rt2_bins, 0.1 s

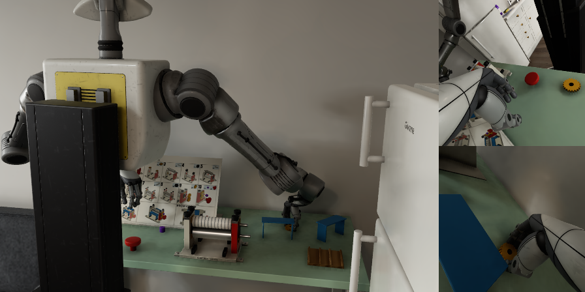R 712 -366 16, 3 2 -100, 74 67 4, 32, tips 15 26 134, 26 76 135, 7 75 135, -11 43 66. L 405 199 133, 1 0 -100, 34 94 0, 36, tips 14 -25 134, 26 -77 136, 6 -77 135, -11 -43 71. Base. Camera -944 -721 707, 91 37 -21, 38 -93 1

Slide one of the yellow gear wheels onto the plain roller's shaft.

0 127 128 137 128 129 127 211 128 127 128 128 129 128 128 129 128 128 128 126 128 128 128 128 128 128 167 128 128 128 128 128 128 128 128 128 128 128 128 128 128 128
